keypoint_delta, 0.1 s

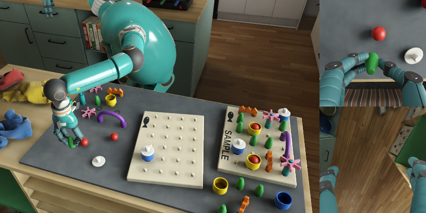R -664 603 1604, 0 100 -1, 14 -1 -99, 126, tips 0 -75 146, 12 74 147, -12 74 147. L -335 730 666, -2 100 1, 92 2 -39, 15, tips 0 17 144, 12 -15 146, -12 -16 146. Base. Camera 1661, -1 65 76, 100 2 0

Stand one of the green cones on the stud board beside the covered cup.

R500500500 L487493546486500506514500494t500475487i500521491m500520492 B500500500
